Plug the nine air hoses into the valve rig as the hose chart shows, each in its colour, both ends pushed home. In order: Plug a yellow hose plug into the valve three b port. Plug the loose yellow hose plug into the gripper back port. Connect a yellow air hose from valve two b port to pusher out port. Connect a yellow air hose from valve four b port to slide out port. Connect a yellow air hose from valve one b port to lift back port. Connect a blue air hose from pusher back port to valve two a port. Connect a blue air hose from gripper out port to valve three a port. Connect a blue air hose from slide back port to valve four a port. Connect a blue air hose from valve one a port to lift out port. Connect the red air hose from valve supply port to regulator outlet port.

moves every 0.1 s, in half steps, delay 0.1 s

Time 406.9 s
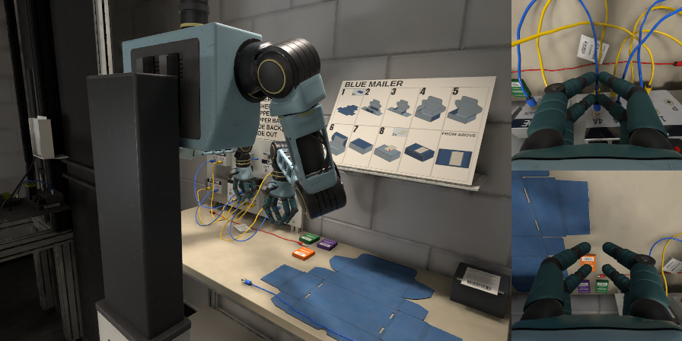C511 R522591489500600500424500565015t519485631i519516631m481516631r481485631e536548415 L492595564507599507429500570001t519509631i519492630m481492631r481508630e423537521

L510498504
R501500499 L511498506
L511498509
L512500510
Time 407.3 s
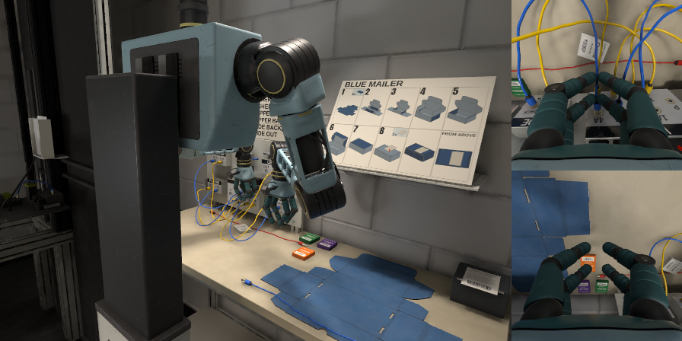C511 R522591489500600500424500565015t519485631i519516631m481516631r481485631e536548415 L493595564507600507429500570001t519509631i519492630m481492631r481508630e424536521

L512498510
L512498510
Lt500494498i500507497r500494498
L510498507t500493497i500509496m500507496r500493497
